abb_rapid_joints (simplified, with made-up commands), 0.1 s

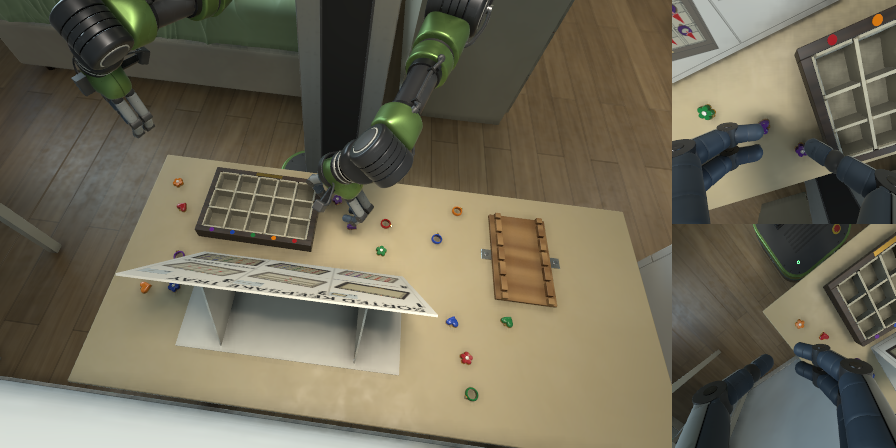R joints 19 -13 117 -42 -110 -89, 322 -378 174, 0 0 -100, 54 84 0, 22, tips 0 -20 146, 12 19 146, -12 19 146. L joints -19 -1 87 39 -92 80, 398 36 60, 1 0 -100, -48 -88 -1, 39, tips 0 28 130, 12 -28 131, -12 -28 131. Torso joints 761. Base. Camera 797 56 730, -48 -3 -88, -11 99 3
T_ROB_R: MoveAbsJ [19.3,-12.5,116.9,-41.6,-109.6,-89.4], v10, fine, tool0;
T_ROB_R: g_MoveTo 22.1;
T_ROB_R: Set_thumb [0.0,-20.1,145.7];
T_ROB_R: Set_index [11.5,19.1,146.4];
T_ROB_R: Set_middle [-11.5,19.1,146.4];
T_ROB_L: MoveAbsJ [-19.5,-1.2,86.9,38.9,-92.0,80.0], v10, fine, tool0;
T_ROB_L: g_MoveTo 38.9;
T_ROB_L: Set_thumb [0.0,28.4,129.7];
T_ROB_L: Set_index [11.5,-27.6,130.9];
T_ROB_L: Set_middle [-11.5,-27.5,130.9];
Set_torso [761.3];
Set_base [0.0,0.0,0.0];

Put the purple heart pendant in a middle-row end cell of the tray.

T_ROB_R: MoveAbsJ [19.3,-12.5,116.8,-41.6,-109.6,-89.3], v10, fine, tool0;
T_ROB_R: g_MoveTo 22.2;
T_ROB_R: Set_thumb [0.0,-19.6,145.7];
T_ROB_R: Set_index [11.5,19.2,146.4];
T_ROB_R: Set_middle [-11.5,19.2,146.4];
T_ROB_L: MoveAbsJ [-14.5,-0.5,81.3,37.7,-93.9,70.3], v300, fine, tool0;
T_ROB_L: g_MoveTo 32.0;
T_ROB_L: Set_thumb [0.0,24.0,128.4];
T_ROB_L: Set_index [11.5,-23.1,130.1];
T_ROB_L: Set_middle [-11.5,-23.6,130.0];
Set_base [0.1,0.0,0.0];
